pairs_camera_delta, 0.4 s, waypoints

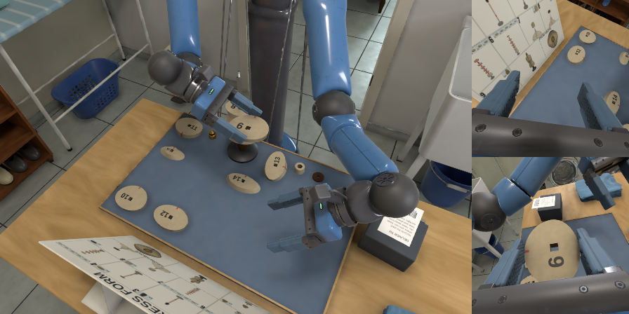R 27 -72 740, 83 56 7, -45 73 -51, 71. L 79 134 650, -81 32 49, 7 -78 62, 82. Base. Camera 821, -5 -62 -78

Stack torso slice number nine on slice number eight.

R: position x=-20 y=-133 z=+32 rotation rx=-0.2 ry=-1.6 rz=+2.8 grip=-8 | L: position x=+0 y=+0 z=+0 | base forward=+0 left=+0 turn_left=+0.0
